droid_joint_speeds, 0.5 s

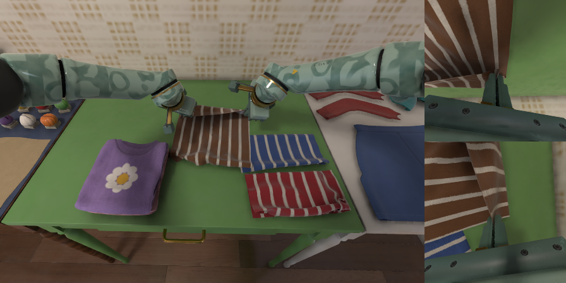R joints 108 19 -127 75 -110 43 -34, 675 -120 859, 48 14 -87, 88 -4 48, 2. L joints 103 17 -119 75 -127 53 -139, 676 100 857, 53 -7 -84, 30 95 12, 2. Torso joints 275. Base. Head 0 50. Camera 170 0 1305, 64 0 -77, 0 -100 0

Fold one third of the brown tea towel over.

[-0.04, 0.06, -0.04, 0.30, -0.50, 0.03, 0.48, 0.99, -0.02, 0.03, -0.05, 0.13, 0.03, 0.07, 0.02, 1.00, 0.000, 0.000, 0.000, 0.000, 0.00, 0.00]
